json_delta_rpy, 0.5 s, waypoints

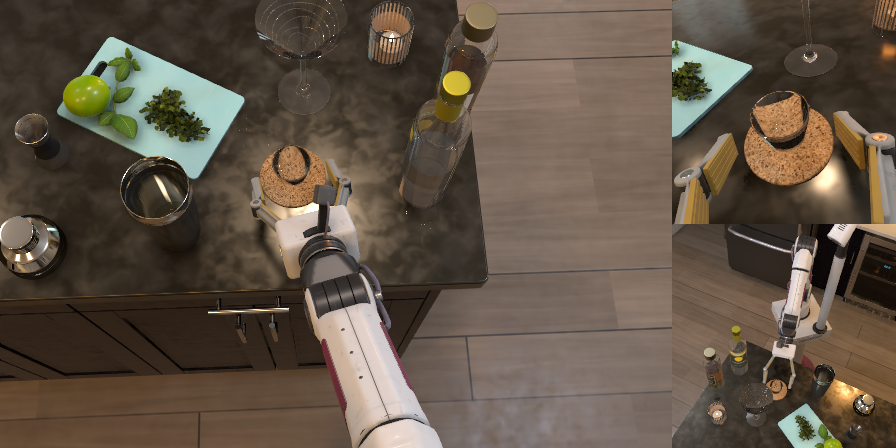R 352 531 1101, 45 72 -53, 85 -53 0, 100. Camera 62 210 2115, 26 21 -94, 68 -74 2

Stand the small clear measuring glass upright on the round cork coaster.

{"arm": {"position": {"x": -27.0, "y": -45.5, "z": 51.6}}}
